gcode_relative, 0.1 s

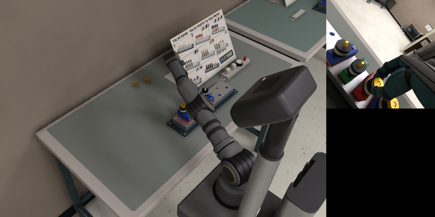R 479 -253 119, 0 0 -100, -99 -16 0, 16, tips 10 25 104, 20 51 105, 7 56 106. Base. Camera -187 634 1173, 48 -51 -71, -72 -69 0

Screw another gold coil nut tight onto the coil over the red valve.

G91 G1 X0.0 Y0.0 Z0.0 A0.0 B0.0 C0.0 S2.6
M100 (thumb) -5.0 -9.1 2.0
M100 (index) 1.9 3.0 1.0
M100 (middle) 1.0 6.9 3.0
